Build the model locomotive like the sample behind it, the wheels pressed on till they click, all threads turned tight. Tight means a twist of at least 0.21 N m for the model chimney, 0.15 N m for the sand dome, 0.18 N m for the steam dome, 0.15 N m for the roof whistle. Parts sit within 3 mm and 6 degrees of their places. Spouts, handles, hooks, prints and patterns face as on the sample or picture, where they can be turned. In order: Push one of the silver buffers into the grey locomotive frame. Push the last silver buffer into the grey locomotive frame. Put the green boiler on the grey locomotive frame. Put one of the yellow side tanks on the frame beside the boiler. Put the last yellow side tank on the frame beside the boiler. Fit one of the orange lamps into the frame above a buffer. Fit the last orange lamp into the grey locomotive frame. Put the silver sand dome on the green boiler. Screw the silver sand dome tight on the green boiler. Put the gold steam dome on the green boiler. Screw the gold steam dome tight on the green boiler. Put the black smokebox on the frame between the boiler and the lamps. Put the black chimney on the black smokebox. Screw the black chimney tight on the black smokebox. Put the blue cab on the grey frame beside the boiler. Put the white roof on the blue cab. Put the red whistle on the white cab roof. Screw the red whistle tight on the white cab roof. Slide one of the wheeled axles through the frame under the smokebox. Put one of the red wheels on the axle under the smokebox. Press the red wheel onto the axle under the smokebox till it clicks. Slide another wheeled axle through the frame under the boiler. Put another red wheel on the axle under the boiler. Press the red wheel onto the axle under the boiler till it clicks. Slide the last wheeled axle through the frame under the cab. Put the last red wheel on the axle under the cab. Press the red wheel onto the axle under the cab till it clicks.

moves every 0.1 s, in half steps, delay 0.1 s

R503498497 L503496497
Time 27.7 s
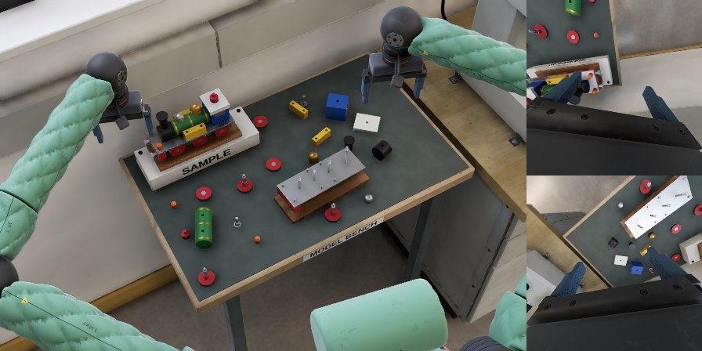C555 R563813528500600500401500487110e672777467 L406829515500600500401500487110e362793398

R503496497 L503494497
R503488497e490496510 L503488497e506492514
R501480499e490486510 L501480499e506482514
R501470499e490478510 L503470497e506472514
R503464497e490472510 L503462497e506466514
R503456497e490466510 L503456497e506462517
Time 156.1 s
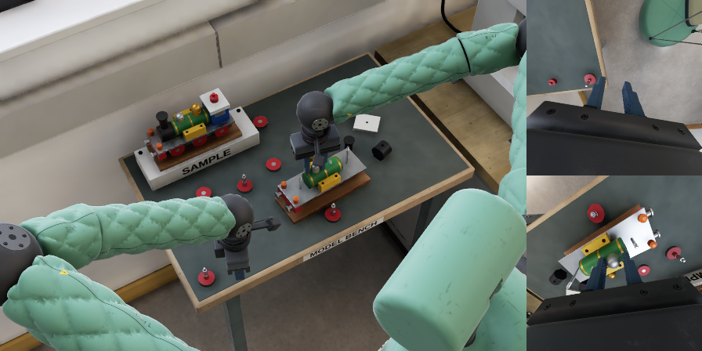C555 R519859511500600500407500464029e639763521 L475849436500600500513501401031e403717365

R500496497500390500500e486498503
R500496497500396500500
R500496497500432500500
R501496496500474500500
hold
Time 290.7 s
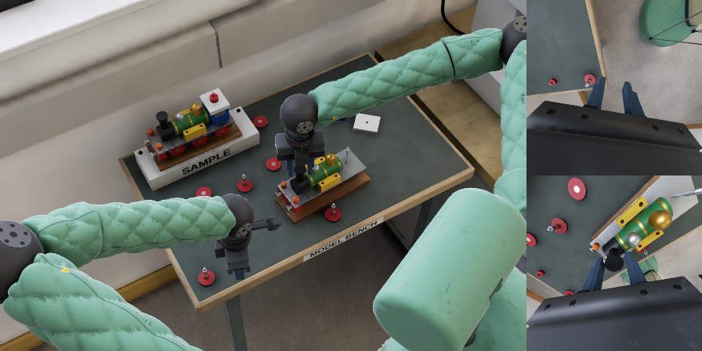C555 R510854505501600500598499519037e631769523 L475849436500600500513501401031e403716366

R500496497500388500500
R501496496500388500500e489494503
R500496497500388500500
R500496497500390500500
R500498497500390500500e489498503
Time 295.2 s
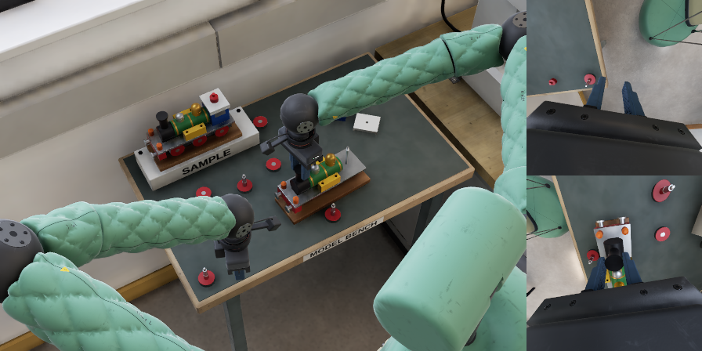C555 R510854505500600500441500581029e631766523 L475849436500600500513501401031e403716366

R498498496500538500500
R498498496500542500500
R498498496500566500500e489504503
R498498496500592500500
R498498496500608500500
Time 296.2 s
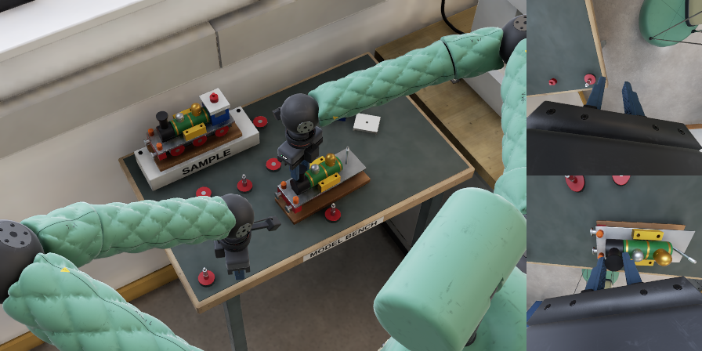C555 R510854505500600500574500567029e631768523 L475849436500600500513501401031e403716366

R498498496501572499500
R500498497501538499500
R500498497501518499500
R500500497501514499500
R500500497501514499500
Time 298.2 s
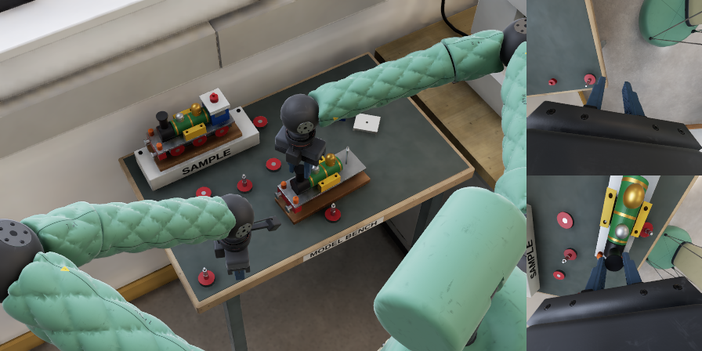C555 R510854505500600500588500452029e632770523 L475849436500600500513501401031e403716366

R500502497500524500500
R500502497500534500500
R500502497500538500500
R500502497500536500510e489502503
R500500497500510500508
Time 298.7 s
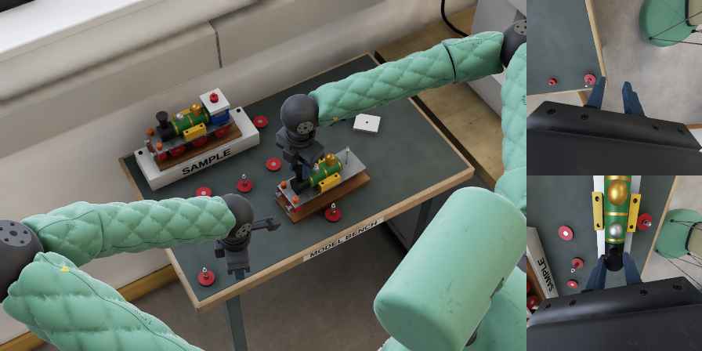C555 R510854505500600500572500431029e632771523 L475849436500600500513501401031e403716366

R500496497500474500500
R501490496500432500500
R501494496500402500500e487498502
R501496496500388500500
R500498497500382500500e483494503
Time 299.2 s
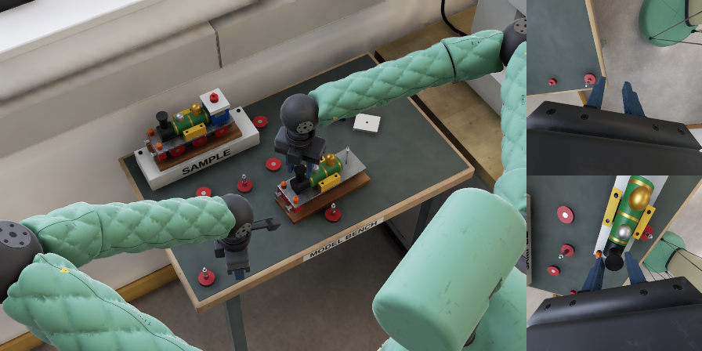C555 R510853505500600500596500472037e632770523 L475848436500600500513501401031e403716366

R500500497500382500500
R499496499500384500500e486496503
R500494497500384500500
R501496496500386500500e489494503
R501498496500382500500
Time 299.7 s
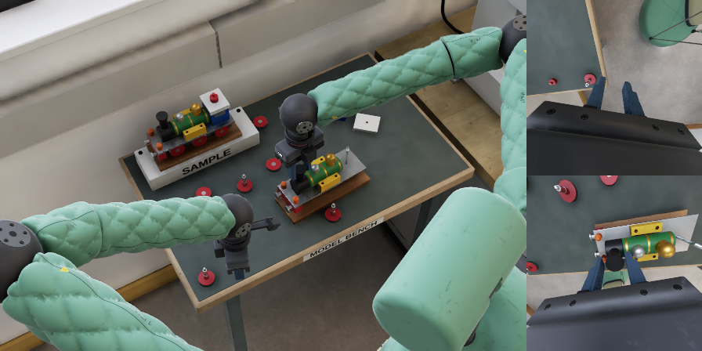C555 R510854505500600500573500569037e631768523 L475849436500600501513501401031e403716366

R500496497500382500500
R500496497500382500500e486496503
R500496497500390500500
R500496497500430500500
R500498497500472500500
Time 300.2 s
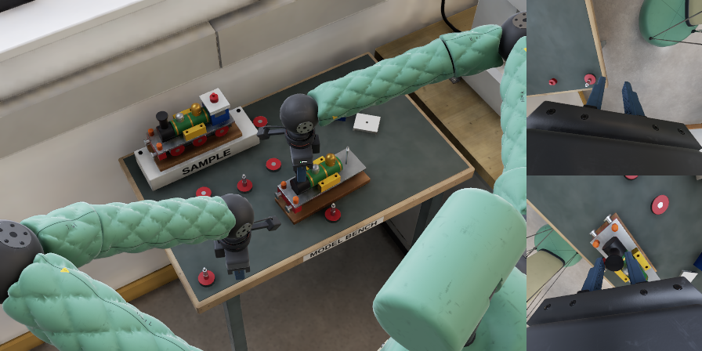C555 R510854505501600500481500598037e630766523 L475849436500600500513501401031e403716366

hold
R500498497500500500500
hold
R498496496500502500482
R498498496500516500500
R500498497500532500500
R501500496500540500500e492500503
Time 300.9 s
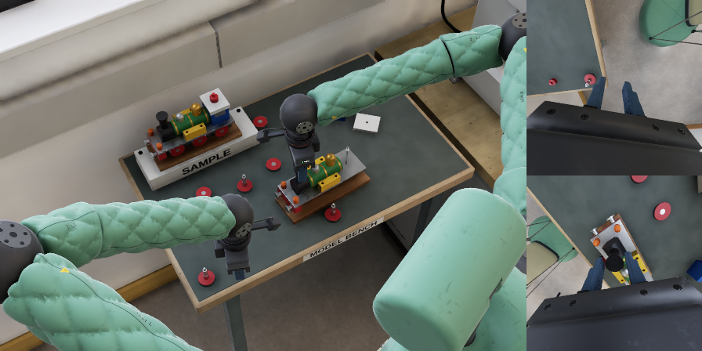C555 R510854505501600500480500598034e630766523 L475849436500600500513501401031e403716366

R501500496500540500500
R501500496500540500500
R501500496500542500500
R501500496500542500500
R501500496500540500500
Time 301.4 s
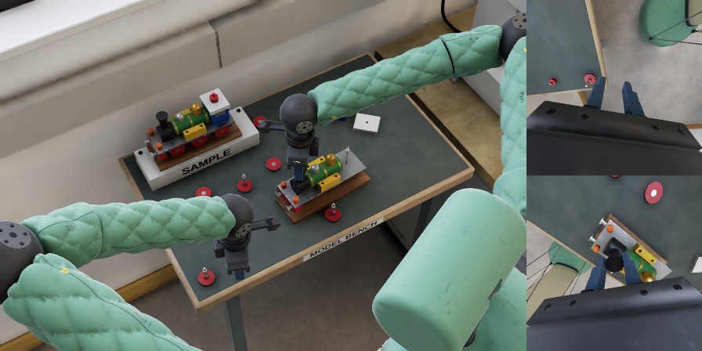C555 R510854505500600500516500599029e631766523 L475849436500600500513501401031e403716366

R500496497500492500500
hold
hold
hold
hold
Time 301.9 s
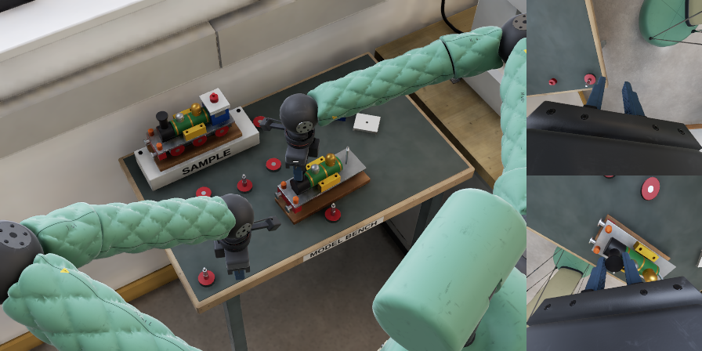C555 R510854505500600500520500598029e631767523 L475849436500600501513501401031e403716366

R500498497500508500500
R500498497500516500500
R500500497500522500500
R500502497500522500500
hold
R500502497500506500500
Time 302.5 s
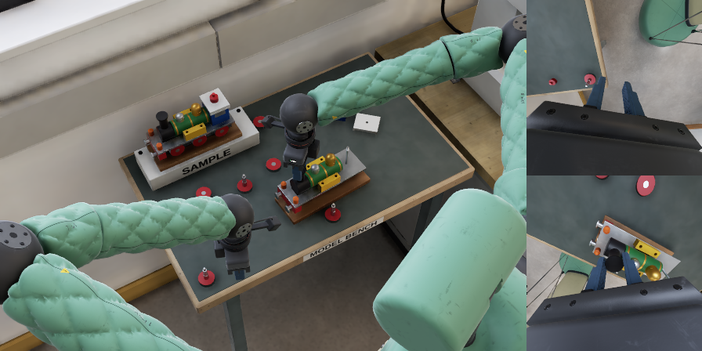C555 R510854505500600500532500595029e631768523 L475849436500600501513501401031e403716366

hold
hold
R500502497500512500500e489498503
R500502497500518500500
R500502497500514500500
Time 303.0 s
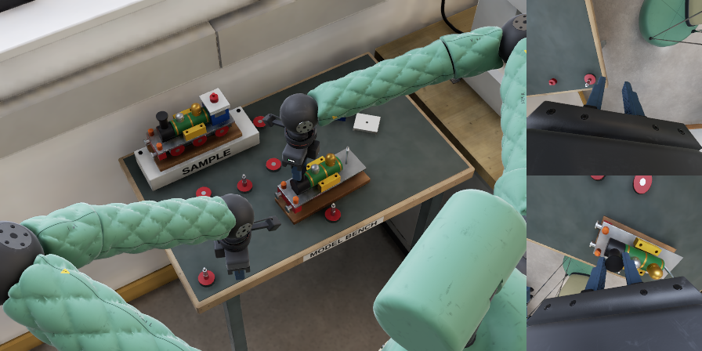C555 R510854505500600500538500592029e631767523 L475849436500600500513501401031e403716366

hold
R500502497500504500500
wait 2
R500500497
R500498497
hold
R500496497500502500512
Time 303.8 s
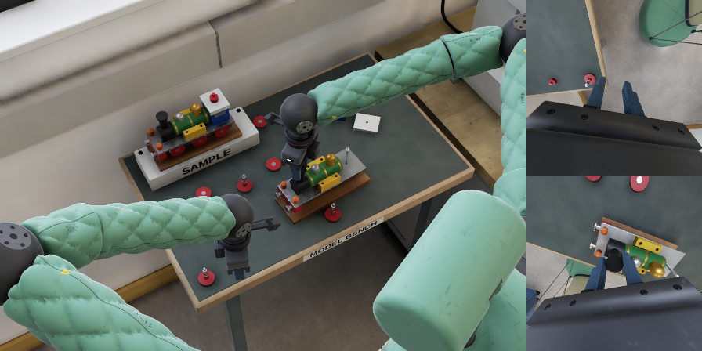C555 R510854505500600500542500591029e631767523 L475849436500600500513501401031e403716366

hold
hold
hold
hold
R501484496
R501472499
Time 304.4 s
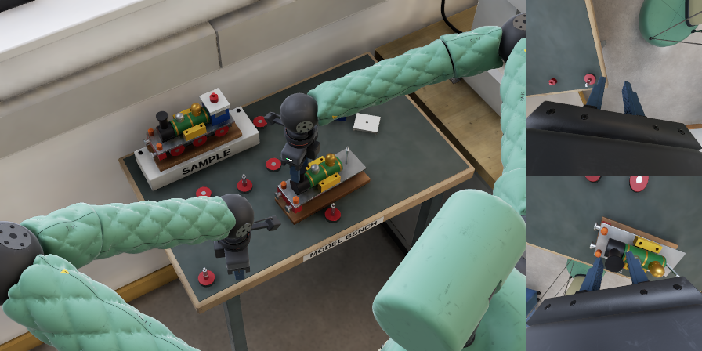C555 R510854505500600499543500590041e631767523 L475849436500600500513501401031e403716366

R503462506500504500500
R509462517500510500531
R517466541500520500500
R524476562501528499500
R530482578501534499500e521498495
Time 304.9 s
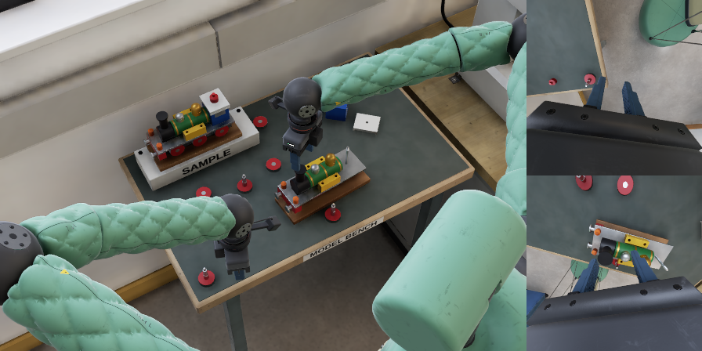C555 R512846512500600499551501586069e635765522 L475849436500600501513501401031e403716366

R535484585500538500500e524496492
R535488585501540501500e520496494
R536494590503540500500
R533492587501538499500
R535496588500540500500
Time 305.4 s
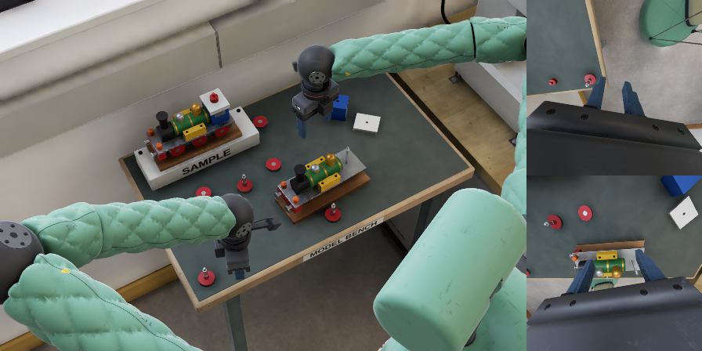C555 R521843535500600500577500563072e644763520 L475848436500600501513501401031e403716366

R533500587500540500500
R535506585503540500500e496506502
R532516577503538500500e489502503
R532524577503540500500
R529534571500540500500
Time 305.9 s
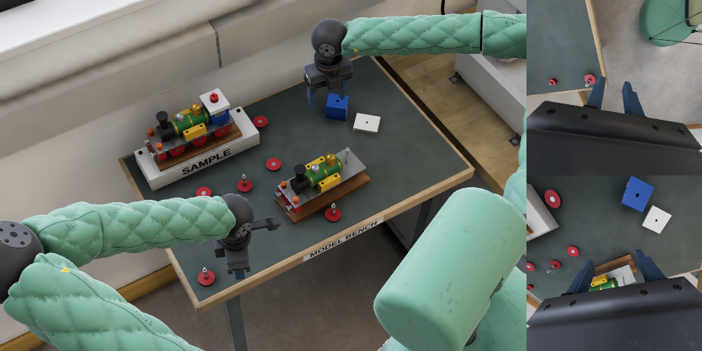C555 R529846558500600500595500532072e647764519 L475849436500600500513501401031e403716366

R526542563500540500500
R524554559503538500500
R523564555503538500500
R520566549500538500500
R517564543500534500500
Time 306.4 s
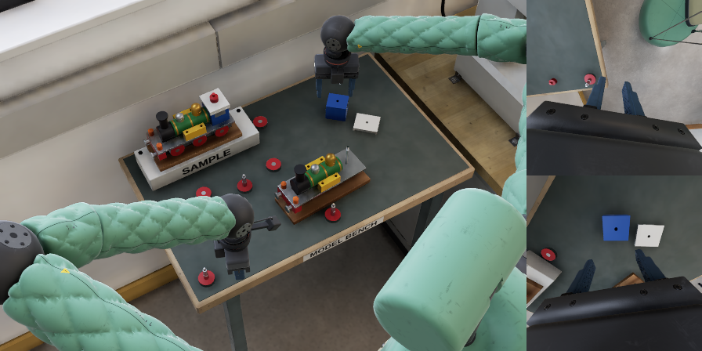C555 R535861575500600500600500497072e645769519 L475849436500600501513501401031e403716365

R515548534503526500500
R510532521503518500500
R506516511501510499500
R502506504500506500500
R500498500
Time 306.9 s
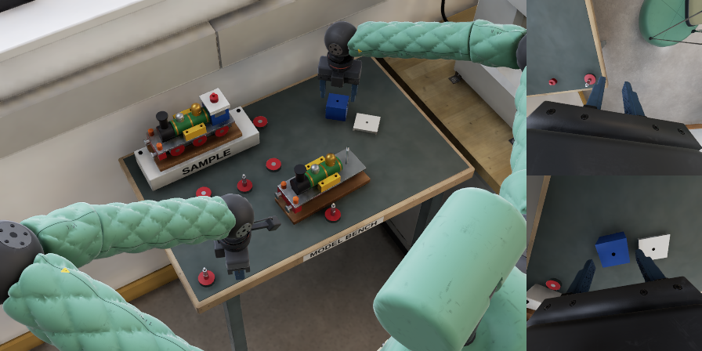C555 R538871582501600500598499479072e642774520 L475849436500600501513501401031e403716365

hold
hold
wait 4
R500504497e473502508
R500514497e475504506
R499526499e472516506
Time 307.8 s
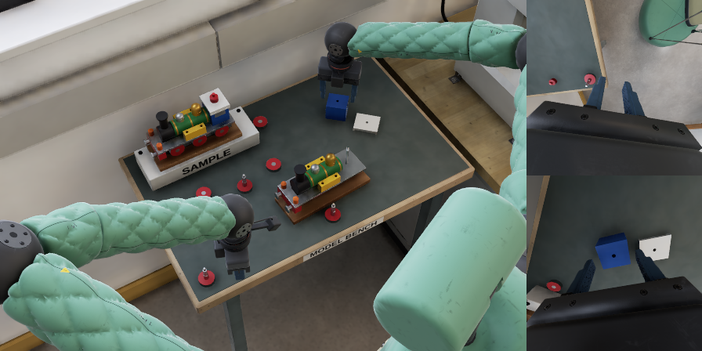C555 R538873582500600500598500478072e641774520 L475849436500600501513501401031e403716365

R501536499
R500532497
R500524497
R500512497
R501506496
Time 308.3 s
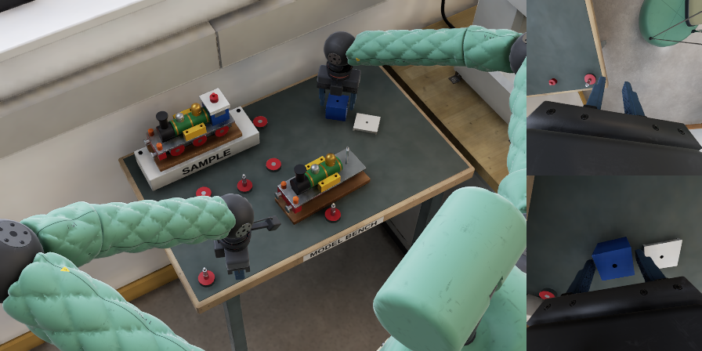C555 R538881582500600500598500478072e639776521 L475849436500600500513500401031e403716366

hold
hold
R500496497501500499478
hold
hold
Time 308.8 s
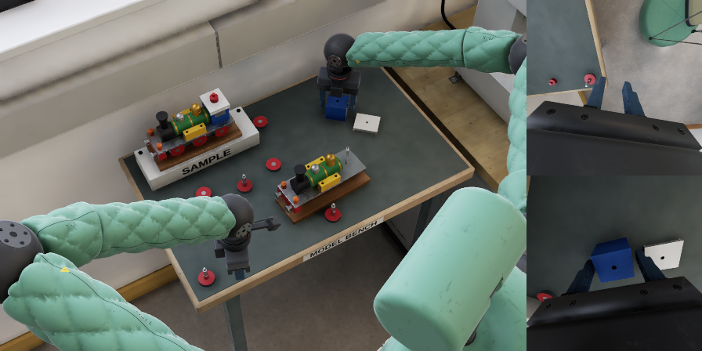C555 R538882582501600500598500478072e639777521 L475849436500600501513501401031e403716366

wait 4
R500496497501500501490
hold
hold
R500496497500500500500
hold
hold
R500484497
R500470497
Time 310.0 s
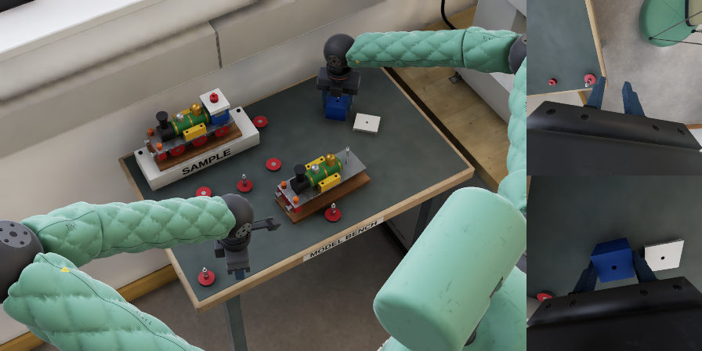C555 R538882582500600501598500478057e639777521 L475849436500600500513501401031e403716366

R500442489500506500500
R501420479500514500500
R501400467501520501500
R500394459500526500500e518468495
R500390456500528500500e514468497
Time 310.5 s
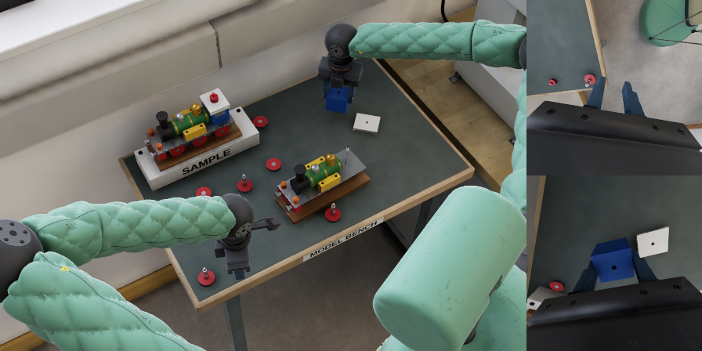C555 R538868579500600501595500470057e644772519 L475849436500600500513501401031e403716365

R499396455500530500500e514470497
R501406446500530500500
R501418435499530501500
R502438419499532501500
R502456405500532500500
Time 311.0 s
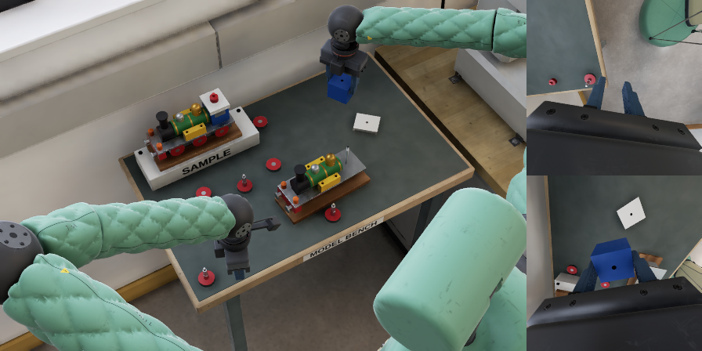C555 R539844566500600501584501446057e654765516 L475849436500600500513501401031e403716365

R503478395499530499500
R501490388499530499500e511496494
R501502391500530500500
R502506394500528500500
R502510408497524500500
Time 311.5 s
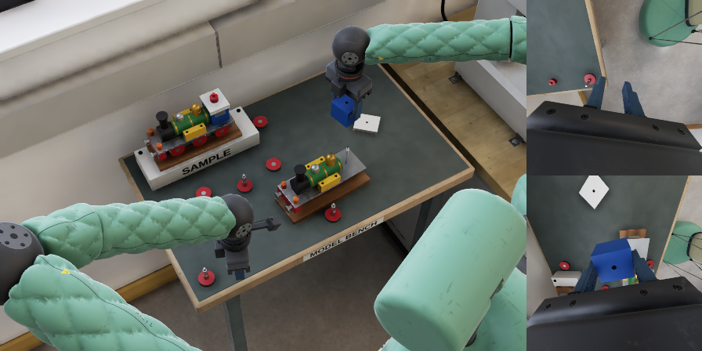C555 R540840540500600501566501425057e662763513 L475849436500600500513501401031e403716365

R502514425497520500500
R502516452500512500500
R501514473500506500500
R500508489
R500504494
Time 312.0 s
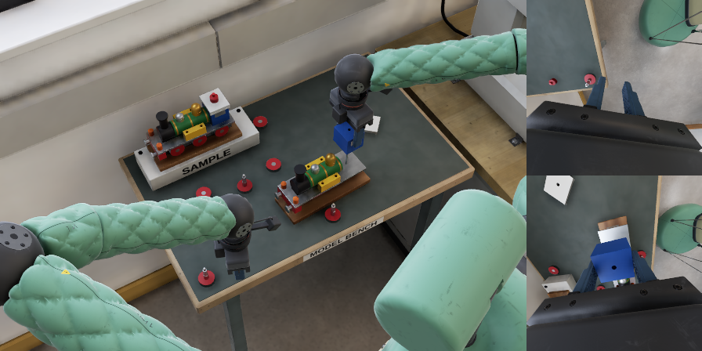C555 R540844525500600501554500416057e664765512 L475849436500600500513501401031e403716365

hold
hold
hold
hold
hold
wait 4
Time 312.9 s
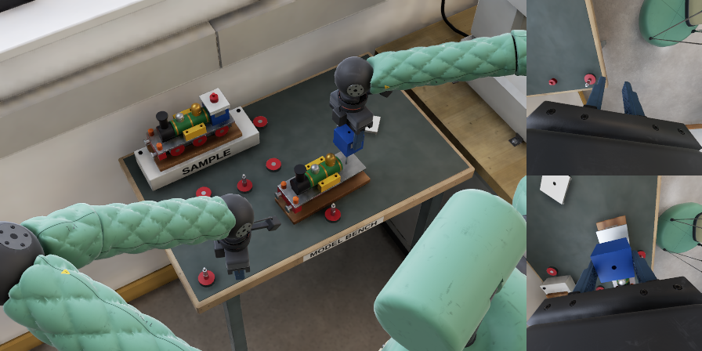C555 R540846524500600500554500416057e664766512 L475849436500600500513501401031e403716365

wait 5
R500496497
R500498497
R500500497
R500500497
R501502496
R501504496
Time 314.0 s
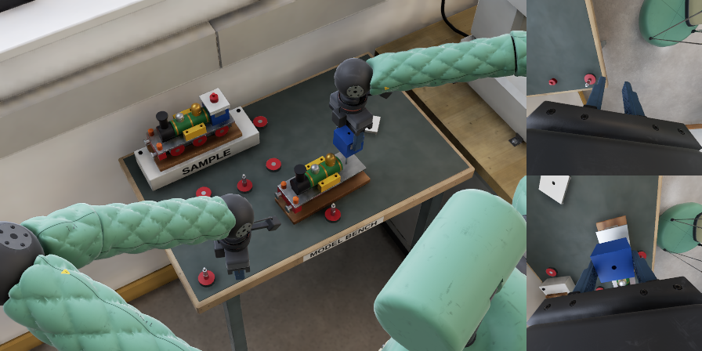C555 R540847525500600500554500416057e664766512 L475849436500600500513501401031e403716365

R500504497
R500502497500500497500
R500502497
R500504497
R498506496
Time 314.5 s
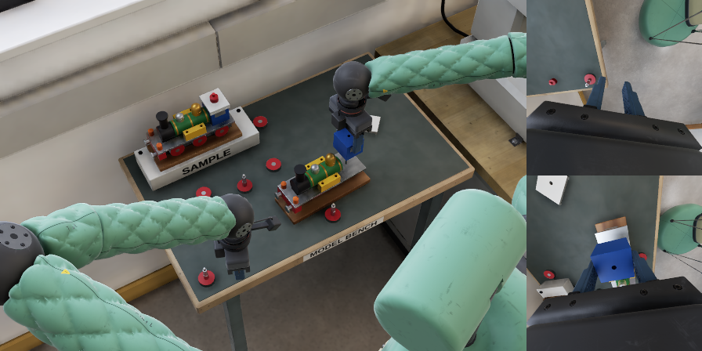C555 R540850525501600500554499416057e663767512 L475849436500600500513501401031e403716365

R498502493
R501498493
R503496494
R504494496
R504494498
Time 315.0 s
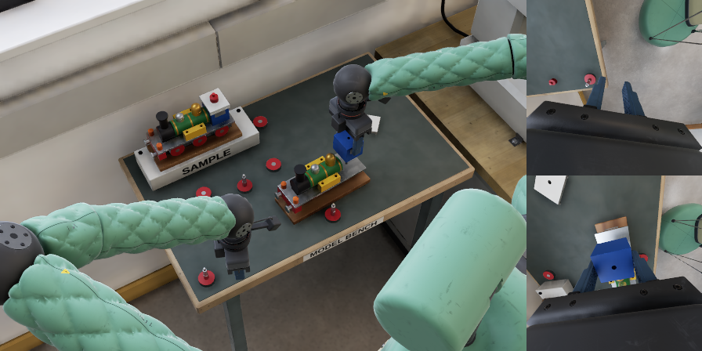C555 R540851524501600501554500416057e663767512 L475849436500600500513501401031e403716365

R503494500
R500494500
R497496500
R497496497
R497494494
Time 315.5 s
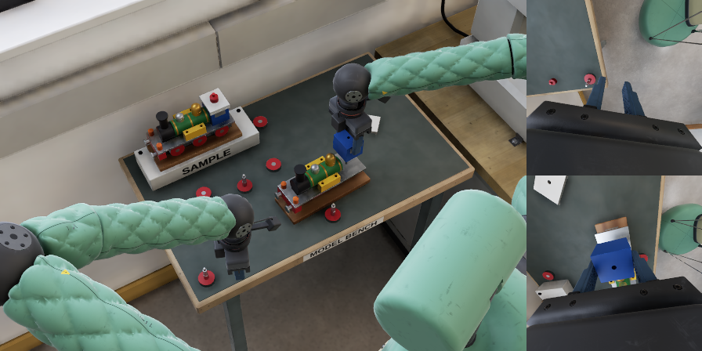C555 R540852525501600500554499416057e663767512 L475849436500600501513501401031e403716365

R498496493501500501500
R498500493
R500504494e485496507
R498504496e485496507
R498504496
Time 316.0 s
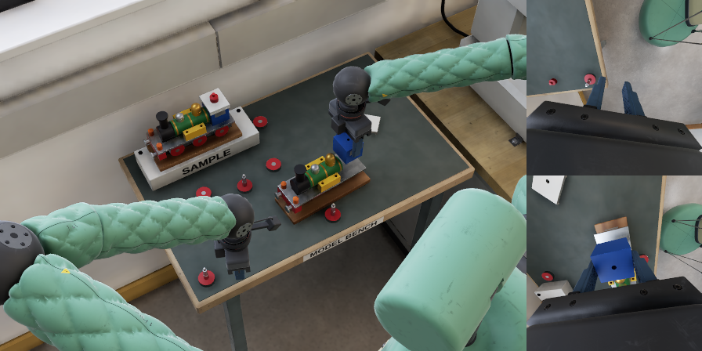C555 R540853524501600501554500416057e662767513 L475849436500600501513501401031e403716365

R500508494
R498506496
R498504496
R498504496
R498506496
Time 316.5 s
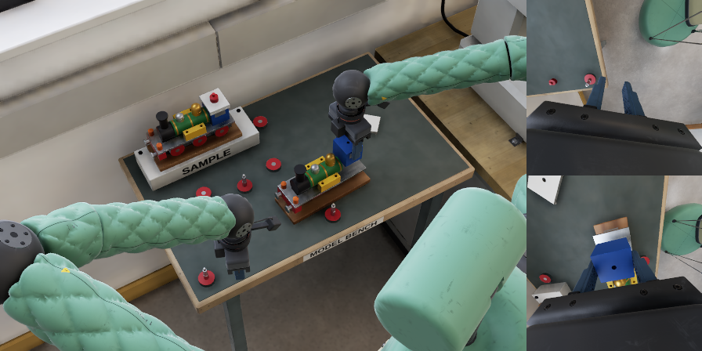C555 R540856524501600501554500416057e662768513 L475849436500600500513501401031e403716366

R498506496
R500504497
R500504497
R500506497
R501506496
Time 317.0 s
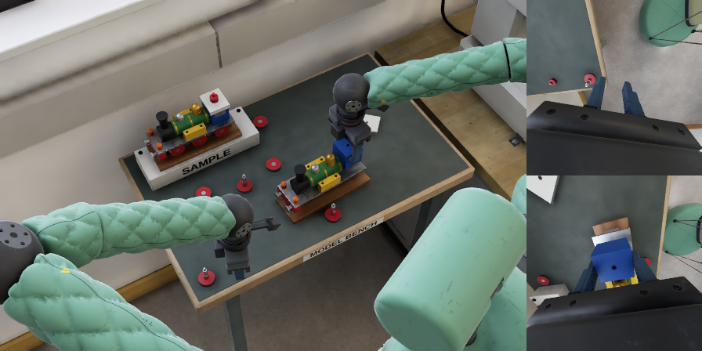C555 R540859525501600500554500416057e661769513 L475849436500600501513501401031e403716365

R501504496
R500504497
R500506497
R500506497
R500504497
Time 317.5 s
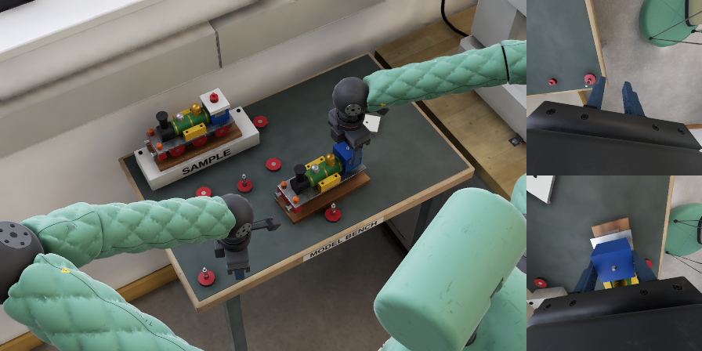C555 R540862524501600500554500416057e661770513 L475849436500600500513501401031e403716366

R500504497
R500504497
R501506496
R501506496
R501508496
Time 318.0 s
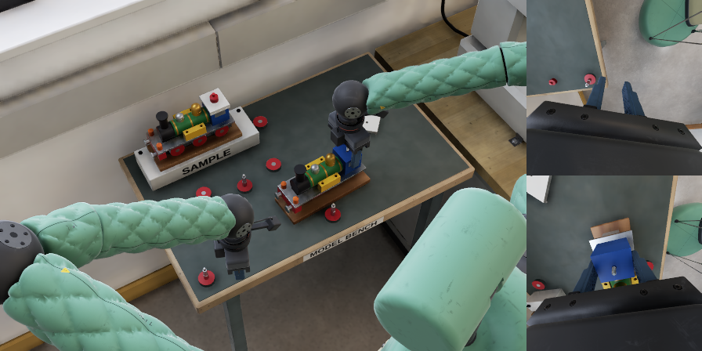C555 R540864524501600500554500416057e660770513 L475849436500600501513501401031e403716366

R500494497
hold
hold
hold
hold
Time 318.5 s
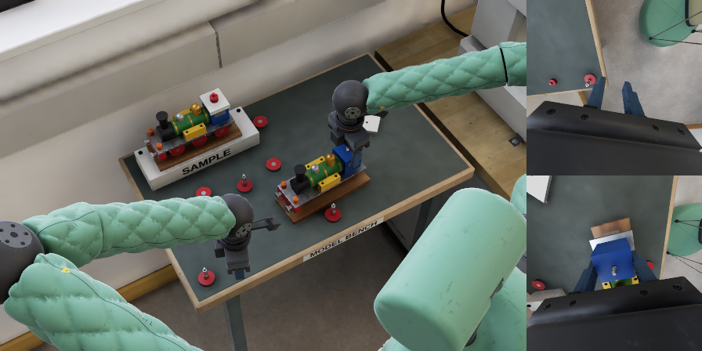C555 R540864525501600500554500416057e660771513 L475849436500600500513500401031e403716366

hold
R501496496500500500511
hold
hold
hold
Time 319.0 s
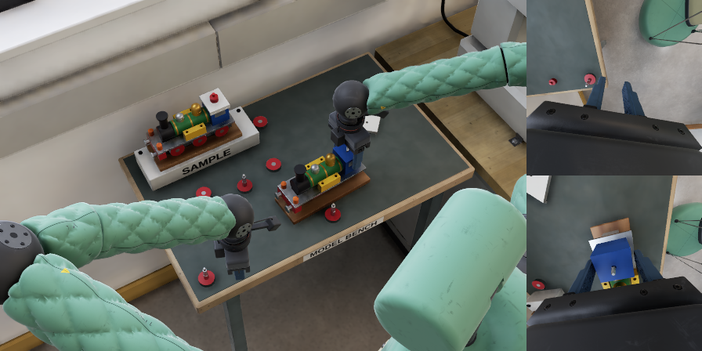C555 R540864524501600500554500416068e660771513 L475849436500600501513501401031e403716366

hold
R500488497
R500474497
R501456501
R503448506500498500514
R512452522500492500500
R520462543500484500500
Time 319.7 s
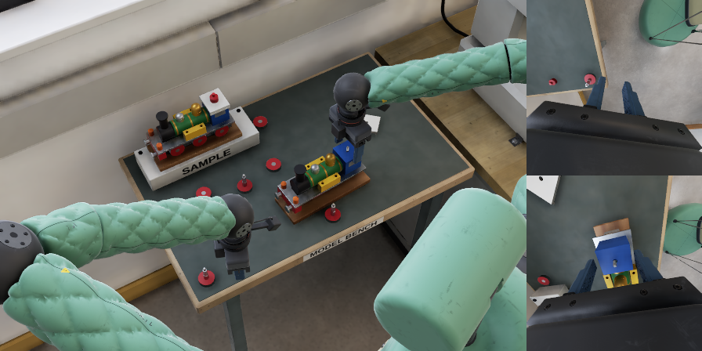C555 R541858525501600500554500416068e662769513 L475849436500600501513501401031e403716366

R530474570500476500500
R539482590500470500500e504492498
R542490598500466500500
R542500598500464500500
R540520588500464500500
